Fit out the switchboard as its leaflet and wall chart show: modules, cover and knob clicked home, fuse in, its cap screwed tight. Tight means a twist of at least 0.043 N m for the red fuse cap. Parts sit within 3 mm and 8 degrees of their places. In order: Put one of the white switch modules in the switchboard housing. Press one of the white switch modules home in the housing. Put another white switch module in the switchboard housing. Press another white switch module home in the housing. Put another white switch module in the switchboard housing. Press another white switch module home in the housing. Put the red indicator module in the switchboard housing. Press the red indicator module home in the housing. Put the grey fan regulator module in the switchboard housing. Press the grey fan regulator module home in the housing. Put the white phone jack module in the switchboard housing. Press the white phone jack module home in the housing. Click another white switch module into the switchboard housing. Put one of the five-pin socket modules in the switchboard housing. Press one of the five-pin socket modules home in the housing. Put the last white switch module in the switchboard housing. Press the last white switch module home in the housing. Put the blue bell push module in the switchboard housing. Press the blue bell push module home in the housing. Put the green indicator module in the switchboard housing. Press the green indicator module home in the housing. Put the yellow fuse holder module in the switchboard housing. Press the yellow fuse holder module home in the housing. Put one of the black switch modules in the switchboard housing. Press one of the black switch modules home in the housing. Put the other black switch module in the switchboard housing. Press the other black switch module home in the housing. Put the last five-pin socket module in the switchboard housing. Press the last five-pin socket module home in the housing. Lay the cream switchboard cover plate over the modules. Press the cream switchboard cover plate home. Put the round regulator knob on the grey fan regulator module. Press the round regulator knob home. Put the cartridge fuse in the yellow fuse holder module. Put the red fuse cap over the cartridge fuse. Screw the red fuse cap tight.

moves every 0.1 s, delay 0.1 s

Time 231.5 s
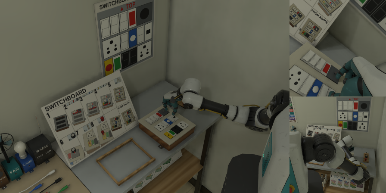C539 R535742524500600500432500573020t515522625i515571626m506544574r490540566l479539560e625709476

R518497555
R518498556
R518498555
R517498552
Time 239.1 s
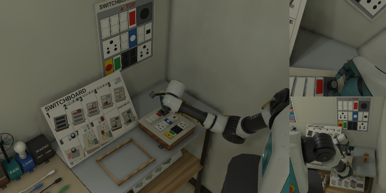C539 R526743527501600500477500597019t516523624i516571626m506545565r490541557l478541552e598718462

R506504481m500500506
R503509490500500500500m500500502r500500502l500500502
R500510497m500500502r500500502
R500512498r500500502l500500502
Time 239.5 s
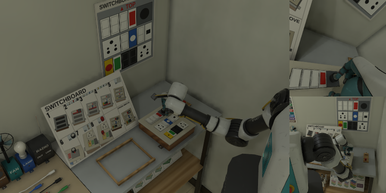C539 R527742521499600501477499597020t516522625i515572626m506543573r490540563l478539556e600720459

R501512498i501499500r500500502
Rr500500502l501500502
Ri501499500
Rt499500500
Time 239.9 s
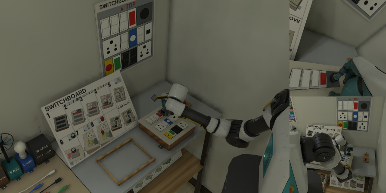C539 R527743521499600502477497597020t515522625i515571625m506543574r490540566l479539559e601720459

Rl500500501
R500506497
R500496497
R500492498
R500492499
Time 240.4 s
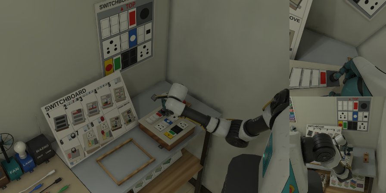C539 R528742521500600501477499597020t515522624i515572626m506543574r490540566l479539560e601720459

hold
hold
R500497498i499500500
hold
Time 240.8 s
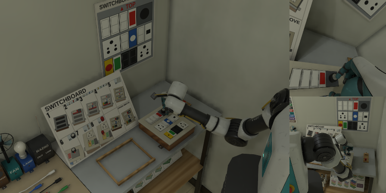C539 R528741521500600500477500597020t515522624i516571625m506543574r490540566l479539560e600720460

Rt500496501i499505501
Rt500486502i499516502
Rt500475500i500526500
Rt501472498i501527497
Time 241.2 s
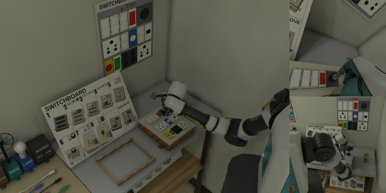C539 R527741521500600500477500597042t515508626i514588627m506543574r490540566l479539560e600720460

Rt500479497
Ri501508498
hold
Rt500499500
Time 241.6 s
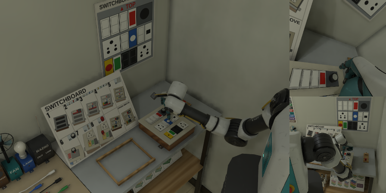C539 R527741521500600500477500597071t515488623i515605624m506543574r490540566l479539560e600720460

Rt500510501i499495501
R501496501t500516501i499488501
R502493505500499500500i500488501
R504492516501498501500i500492498
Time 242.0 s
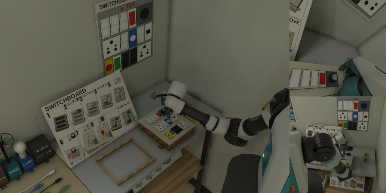C539 R528740521500600500477500597051t514501626i515592626m506543574r490540566l479539560e600719461

R507494528502496501500i500491489
R509497539502495501500t500500497i501488482
R511498547503494501500t501506493i501490485
R512498554503493501500t501511485i501490493
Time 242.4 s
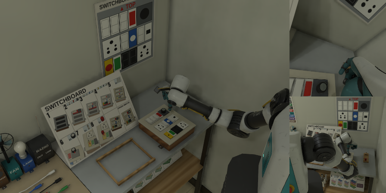C539 R530739534499600502471498596041t515505623i516579611m506543574r490540566l479539560e604715468

R513498557503492501500t500510484i501490498
R513497558504492502500t500509489i501488500
R513497557504492502500t501509496i501495500
R512499553503493502500t502512499i501495500
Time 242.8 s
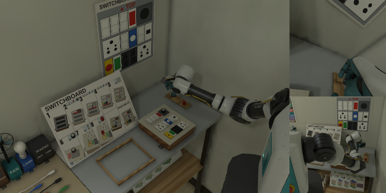C539 R535739557498600505461494592021t516518607i517567608m506543574r490540566l479539560e608706479

R511502547503494502500
R508513537503495501500t501507500i500497500
R506524526503496501500t499496499i500498499
R503529513t500499498i501495498m500500498r500501498l500500498
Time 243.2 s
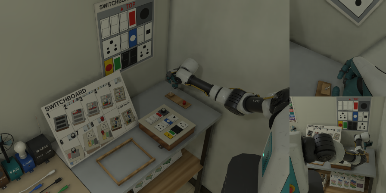C539 R539745576495600508454491588009t517529607i518563608m506543574r490540566l479539560e600698484

R501526503t500501500i500499500m500500501r500501500l501500500
R500514498i500501501m500500501r500500501
R500504497t500502501l500500501
Rt500502500
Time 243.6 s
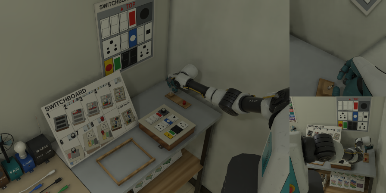C539 R540752578495599509453490588008t517530606i518562608m506543574r490540566l479539559e596698483

hold
hold
R500501498
R500504498
R500508497
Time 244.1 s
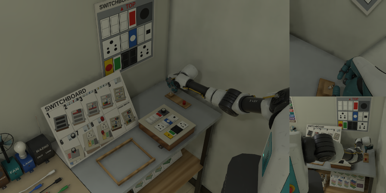C539 R539753577495599509453490588007t517531606i518562608m506543574r490540566l479539560e596698483

R500509498
R501509498
R501506498t500505500i500495500
R501504497
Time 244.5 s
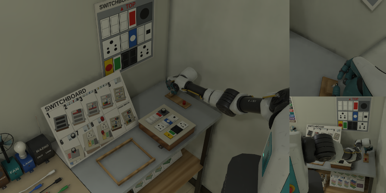C539 R539757577495599509453490588007t517531606i518562608m506543574r490540566l479539560e593697482

R501501498i500495500
Ri501495500
Rt500501500i501495500
Rt500502500i501495500
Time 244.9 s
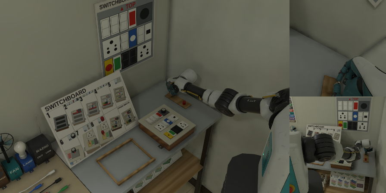C539 R539759577495599509453490588000t517536606i518557608m507543574r490540566l479539560e591697482

Rt500499499i500499499
Rt500501498i500498498m500500497r500500497l500500498
Rl501500497
Rt501504499i501497499m500500497r500500497
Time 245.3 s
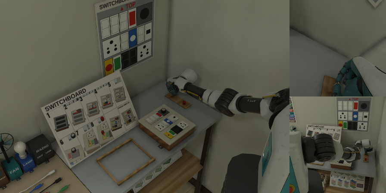C539 R539759577495599509453490588000t517535606i519554608m507543574r490540566l478539559e591697482

Rt501503499m500500497r500500497l501500498
Ri500497499m500500497r500500497l500500498
Rm500500497l500500498
Rt500503499m500500497r500501498l500501498
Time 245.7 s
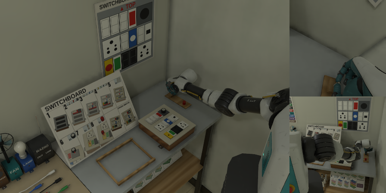C539 R539759577495599509453490588000t518536606i519553608m507543569r490540561l479539555e591697482

R502497497m500501498
hold
hold
hold
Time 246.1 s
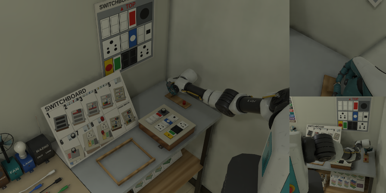C539 R539759577495599509453490588000t517536606i519553608m507544566r490541560l479540554e592697482

R501487498
R501475497
R501462496
R501456493500499500500
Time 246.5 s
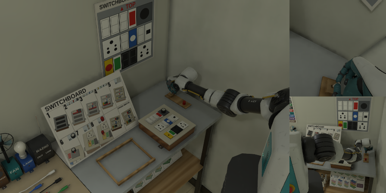C539 R539755577495599509453490588000t517536606i519553608m507544566r490541560l479540554e595698483

R500459486500497500500
R498470477500494500500
R497483465499491500500
R496492457499489500500
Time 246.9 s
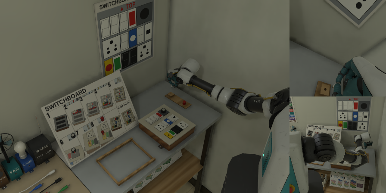C539 R539739571495599510449489585000t517536606i519553608m507544566r490541560l479540554e610700485

R496497449499488500500
R495499444500487500500
R494499439499485500500
R494499437499484500500
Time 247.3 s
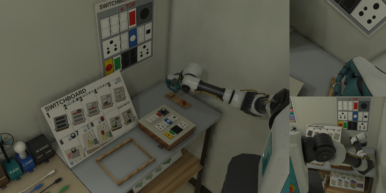C539 R537739554494599509437489577000t517536606i519553608m507544566r490541560l479540554e621701484

R494499434499483500500
R493499433499483501500
R493499434499483500500
R493499435499484500500
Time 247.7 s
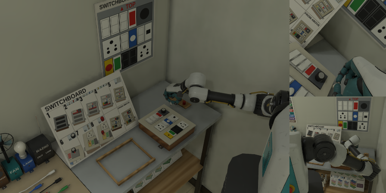C539 R534738525492599507420489559000t517536606i519553608m507544566r490541560l479540554e634702481

R493499438499484500500
R493499442499485500500
R494499448499487500500
R494500453500489500500
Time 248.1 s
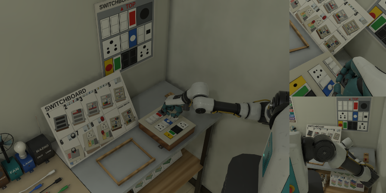C539 R531738501491599504409490541000t517536606i519553608m507544566r490541560l479540554e635711472

R495504461500490500500
R496508470500492500500
R498512482499495500500
R499514491
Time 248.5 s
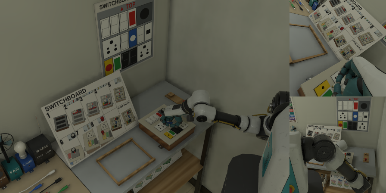C539 R530740488490599504405489531000t517536606i519553608m507544566r490541560l479540554e632718463

R499510497
hold
hold
hold
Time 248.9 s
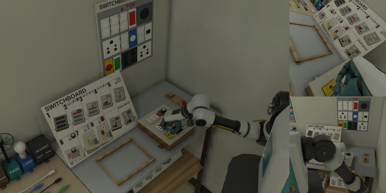C539 R529744486490599503405490529000t517536606i519553608m507544566r490541560l479540554e632721459

hold
hold
hold
R498500500
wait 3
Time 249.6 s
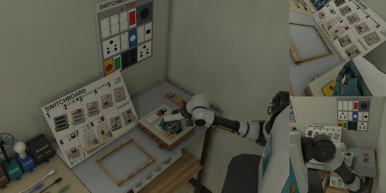C539 R529745486490599503405490529000t517536606i519553608m507544566r490541560l479540554e631721459

R500499499
R500501499501500501500
R500504499
R500505498501500501500
R499505499
R499505499
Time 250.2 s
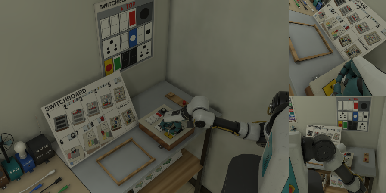C539 R529746486489599503405489529000t517536606i519553608m507544566r490541560l479540554e632721457

R500505499
R500505499
R500505499
R500505499
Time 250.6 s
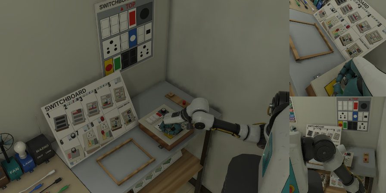C539 R529749486489599504405488529000t517536606i519553608m507544566r490541560l479540554e632722456

R500504499
hold
hold
hold
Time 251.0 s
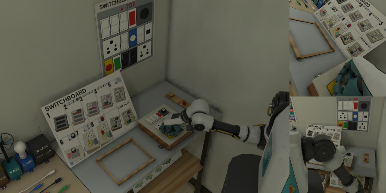C539 R529751486489599504405488529000t517536606i519553608m507544566r490541560l479540554e632723455

R499498499t501502499r500501499
R499497499t500501500i500499500r500501500
R499496499t500499500i500501500r500499500
R500493499t500497500i500503500r500499500
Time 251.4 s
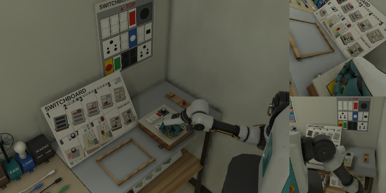C539 R529751486489599504405488529000t518536606i519553608m507544566r490541559l479540554e632723455

R500487499t500494501i499505499
R500481499t500491500i499511499m500499503r500500502l500500502
R499478499t500496500i499509500m500499505r500500504l500498503
R500479499i499505500m500500505
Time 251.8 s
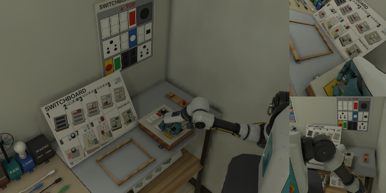C539 R529745486489599504405488529010t517528607i518562607m507544568r491540561l479540555e632721458

R499486499m500500504r499501503l500499503
Rt500501500r499500502
Rm500500502r500500502
Rl501500501
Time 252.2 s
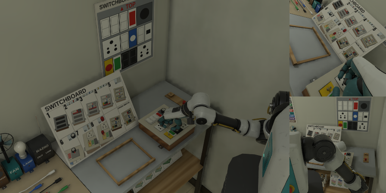C539 R529741486489599504405488529010t517529606i517565608m507543573r490541565l478539558e632720460

Rr500500501
Rt500499501i499501502
Rt501493509i498509511
Rt501479517i497524517
Rt500469516i498532513
Rt498468507i500526505
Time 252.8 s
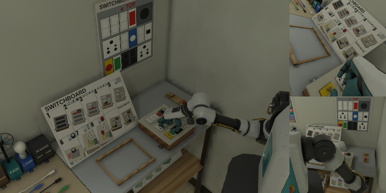C539 R529741486489599504405488529034t518515621i514584624m507544574r490541566l479539559e632720460

Rt497480500i501515499
Rt498490498i501506498
hold
hold
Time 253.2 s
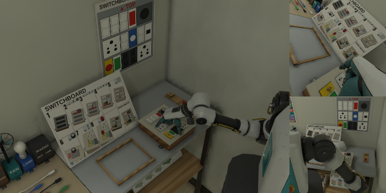C539 R529741486489599504405488529070t516489623i515604624m507544574r490541566l479539559e632720460

hold
hold
R501496500500501500500t500508502i500492502
R502493504500503500500t500516501i500481502
R505493513500508499500t500515501
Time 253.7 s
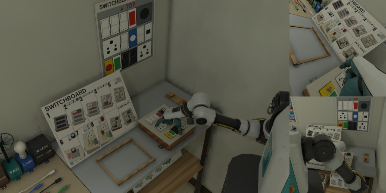C539 R529741487489599504405488529069t516489623i515603624m507544574r490541566l479539559e632720461

R508495522500515499500t500511500i500488500
R512497532500521498500t499511500i500489500
R515498539500526498500t500512500i500488500
R517498546499530499500t500511500i500488500
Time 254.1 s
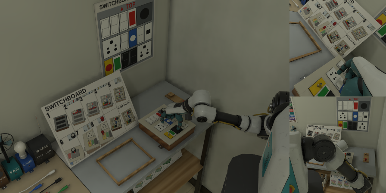C539 R532739495491599505412490546041t515507625i515583626m507544574r490541566l479539559e634716465

R519499550499533499500t500510500i500489500
R520499555499535498500t500509500i500495500
R521498557499537498500t500505500
R521497557499537499500t500503499i500493499m500500499r500500499
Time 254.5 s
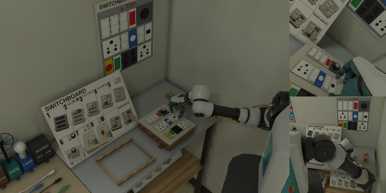C539 R540739515495600506440492580021t515521625i515569626m507544574r490541566l479539559e634710473

R522498557498537499500t500504500i500498500m499500500r500500501
R521498554498536499500t500504499i500496499r500499500
R520498551499534499500t500502500i500502500m500500501r500500501
R517500545499530500500
